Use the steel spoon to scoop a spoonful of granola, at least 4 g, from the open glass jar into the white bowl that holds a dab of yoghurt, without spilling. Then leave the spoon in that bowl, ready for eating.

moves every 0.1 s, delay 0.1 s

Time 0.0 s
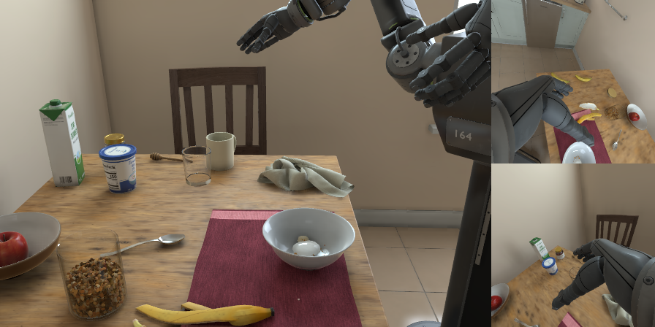C523 R500537496428565475470504595081t513490603i518589604m503590605r489590602l476588586e577495546 L550525385425553538517459590081t513510603i518411604m503411605r489410602l476412586e650505350

R501499500 L501499500
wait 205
Rr500499500
Ri501500500m501500500r500483501l501493503
Ri502500500r501456489l503469505
Rm502500500r502448464l506449488
Rr502465456l505455464
Rr501488467l504479461
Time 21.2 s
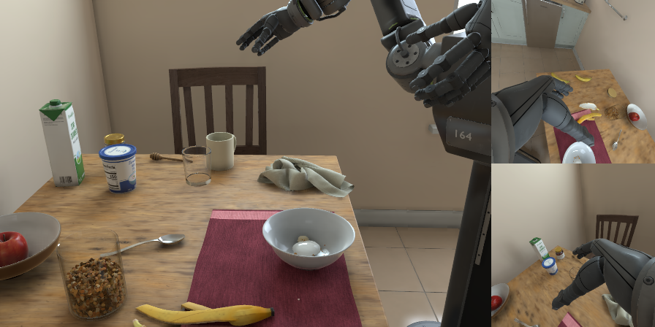C523 R500537496428565475470504595081t513490603i520589604m505590605r491538579l479543584e577495546 L550525385425553538517459590081t513510603i518411604m503411605r489410602l476412586e650505350

Rl501497477
Rr500500496l500500494
Rl500500498
Rr500500499
Lr500502500
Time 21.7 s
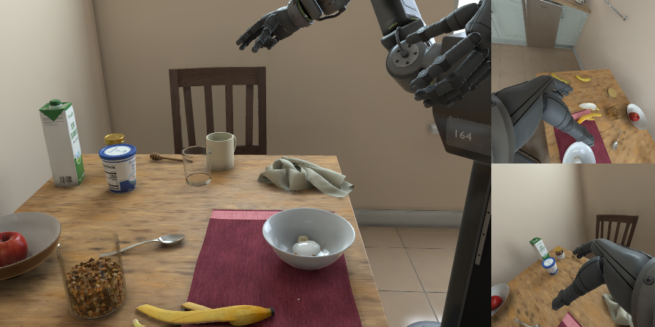C523 R500537496428565475470504595081t513489603i520589604m505590605r492533556l482532551e578495546 L550525385425553538517459590081t513510603i518411604m503411605r489410602l476412586e650505350

Li501500500m501500500r500521501l501508504
Li502500500r501546487l503534504
Lm502500500r502550465l506552486
Lr502532455l505543464
Ll503520464
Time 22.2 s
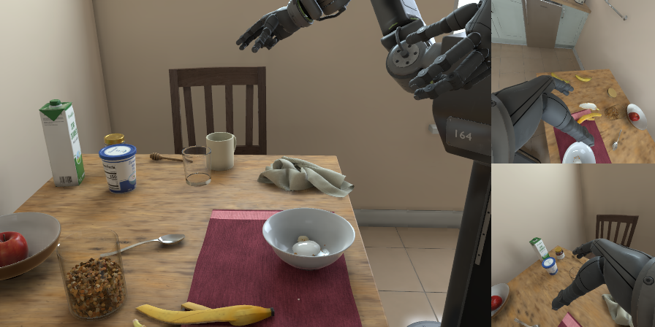C523 R500537496428565475470504595081t513489603i520589604m505590605r491533556l482533551e577495546 L550525385425553538517459590081t513510603i520411604m505411605r491462579l481458582e650505350

hold
Lr500500496
hold
Ll501500498
hold
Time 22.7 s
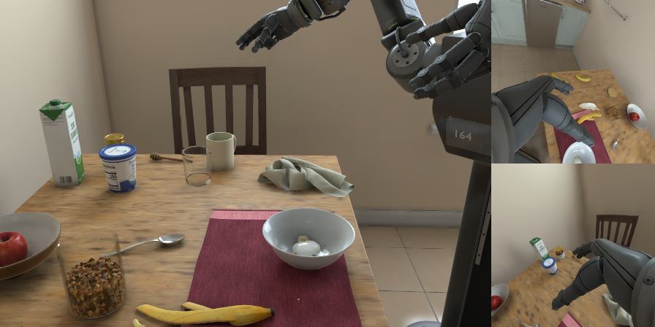C523 R500537496428565475470504595081t513489603i520589604m505590605r491533556l482533551e577495546 L550525385425553538517459590081t513511603i520411604m505411605r492466556l482468553e650505350

hold
Ll500500499
hold
hold
hold
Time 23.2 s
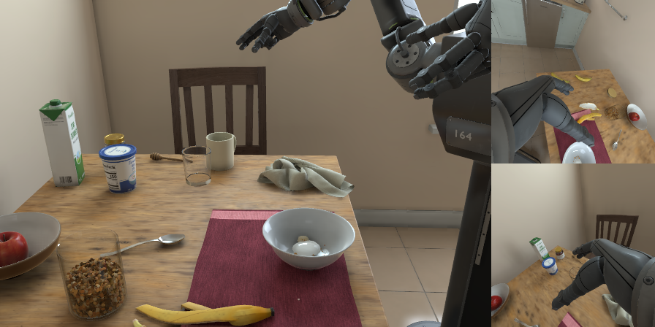C523 R500537496428565475470504595081t513489603i520589604m505590605r491533556l482533551e578495546 L550525385425553538517459590081t513511603i520411604m505411605r492466556l482468551e650505350

hold
hold
hold
hold
hold
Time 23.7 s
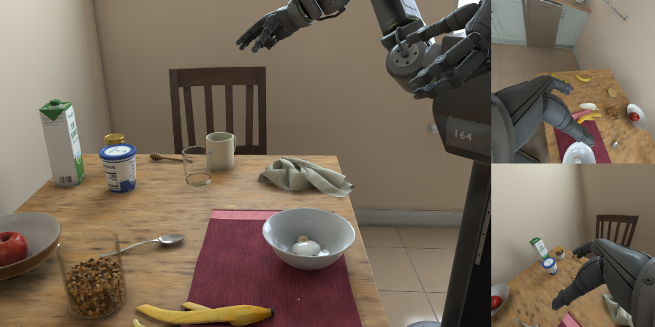C523 R500537496428565475470504595081t513489603i520589604m505590605r491533556l482533551e577495546 L550525385425553538517459590081t513511603i520411604m505411605r492466556l482468551e650505350

hold
hold
hold
hold
hold
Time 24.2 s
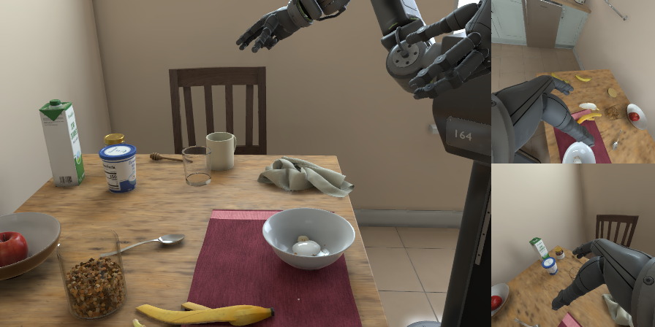C523 R500537496428565475470504595081t513489603i520589604m505590605r491533556l482533551e578495546 L550525385425553538517459590081t513511603i520411604m505411605r492466556l482468551e650505350

hold
hold
hold
hold
hold
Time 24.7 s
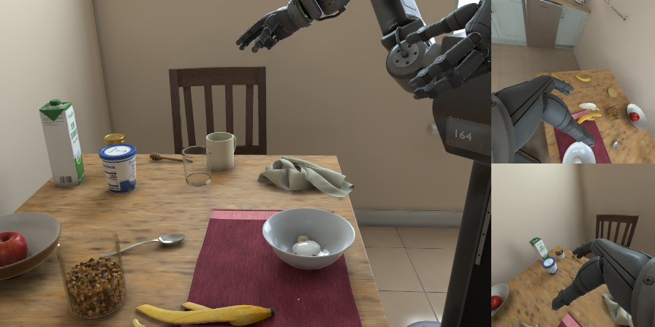C523 R500537496428565475470504595081t513489603i520589604m505590605r491533556l482533551e577495546 L550525385425553538517459590081t513511603i520411604m505411605r492466556l482468551e650505350

hold
hold
hold
R501501501498501500500e501498498 L501501500498502500500
R499503501495503499500t500502501i500499501m500498500e501497497 L500503500495505498500t500498501i500502501m500502500l500499499
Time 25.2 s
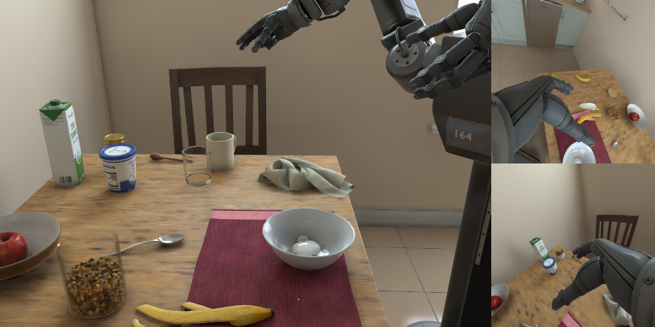C523 R500537496428565474470504595081t513489603i520589604m505590605r491533556l482533551e578495546 L550525385425553538517460590081t513511603i520411604m505411605r492466556l482468551e650505350

R494507502486506498500t500505501i500496501r500501499l500500499 L498507500487513495500t500494502i500505502m500503501r500500499
R489512502478511497500t500502501i500497501r500501500 L495512500478522492500t500498501i500504501m500502500r500499500
R485517503469515495500t500501500m500497500 L492516499470530490500t500494501m500502500r500499500
R482521503464518494500t500502500i500501499e482515509 L491520499465536488500t500485502i500505501m500506500r500500499l500500498
R480525502461520492500t500506501e482516509 L490521499462539487500t500497500i500502500m500503500r500501500l500501500
